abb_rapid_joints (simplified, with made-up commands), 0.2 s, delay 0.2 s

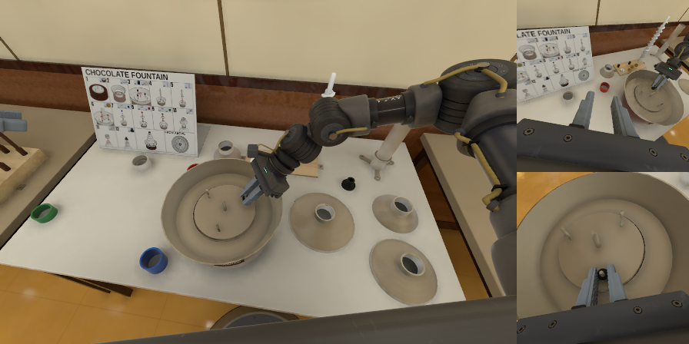R joints 90 26 -110 109 -32 11 -112, 442 -4 138, -17 65 -74, 97 26 0, 16. L joints 89 87 -63 115 -58 25 -94, 490 409 389, 54 -61 -57, -75 -66 0, 28. Torso joints 675. Base. Camera 126 -7 644, 62 -6 -78, -9 -100 0
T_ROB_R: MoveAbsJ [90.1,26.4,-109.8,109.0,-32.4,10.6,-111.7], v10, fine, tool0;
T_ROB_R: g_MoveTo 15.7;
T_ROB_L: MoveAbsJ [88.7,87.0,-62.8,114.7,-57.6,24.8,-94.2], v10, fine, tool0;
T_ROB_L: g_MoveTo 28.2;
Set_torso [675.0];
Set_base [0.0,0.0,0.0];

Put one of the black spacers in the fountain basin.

T_ROB_R: MoveAbsJ [90.0,26.2,-110.0,108.6,-32.3,10.9,-112.4], v10, fine, tool0;
T_ROB_R: g_MoveTo 30.7;
